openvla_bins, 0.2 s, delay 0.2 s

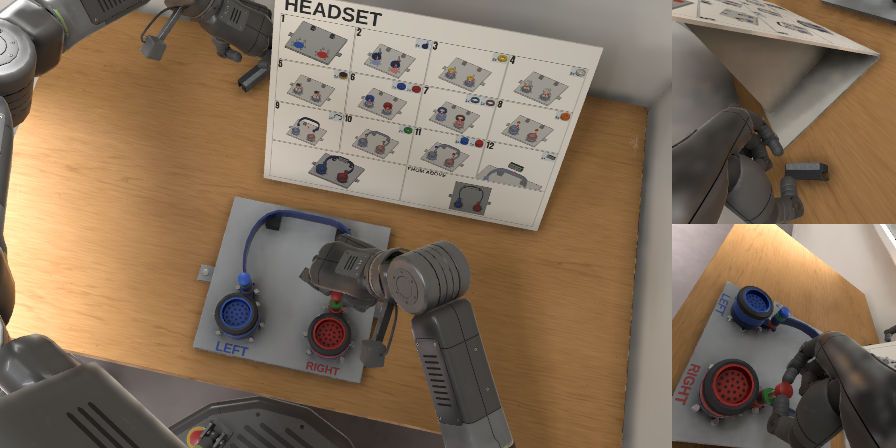R 2 97 1051, -1 36 93, -89 -43 16, 5, tips 18 32 106, 18 60 108, 6 44 64, -10 41 58, -22 41 52. L -132 -251 1201, 3 23 97, -96 -28 9, 14, tips 18 -27 106, 17 -67 108, 6 -43 74, -10 -40 66, -22 -39 59. Base. Camera 1083, 1 -36 -93

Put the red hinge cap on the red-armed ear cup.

128 129 132 128 128 128 0 127 127 129 128 128 128 128 128 128 127 129 127 128 128 128 128 128 128 128 128 128 37 128 128 128 128 128 128 128 128 128 128 128 128 128 128 128 128 128 128
